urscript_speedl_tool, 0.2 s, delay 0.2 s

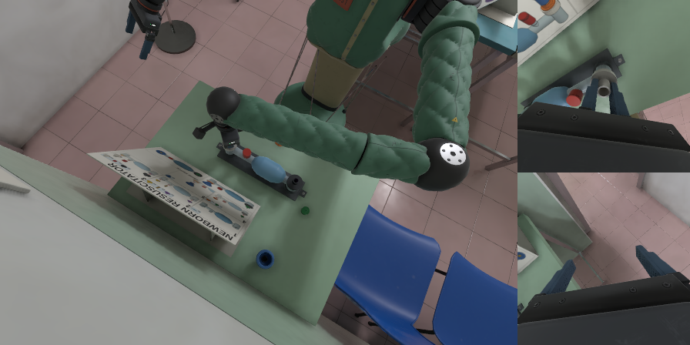R -362 651 641, -54 79 -30, -49 0 87, 110. L -52 731 333, 0 100 0, -28 0 96, 21. Base. Camera 1630, 6 95 29, 100 -6 0

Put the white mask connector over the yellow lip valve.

speedl(in_tool([0.000, 0.000, 0.000, 0.00, 0.00, 0.00]), a=5) # right
rq_move(0) # right
speedl(in_tool([-0.004, 0.000, 0.011, 0.00, 0.00, 0.00]), a=5) # left
rq_move(255) # left
set_base([0.000, 0.000, 0.00])
